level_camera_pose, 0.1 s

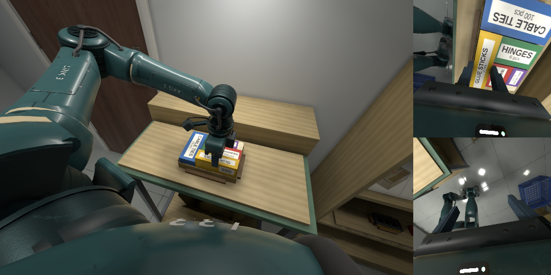R 393 239 -28, 0 100 0, 83 0 -56, 110. L 34 410 312, 0 100 0, 32 0 95, 38. Base. Head 34 46. Camera 510, 0 71 70, 100 0 0
R598560243500600500583500444110 L508603328500600500532500595038 B500500500 E500500

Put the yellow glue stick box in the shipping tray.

L508604328500600500532500595027 E499500
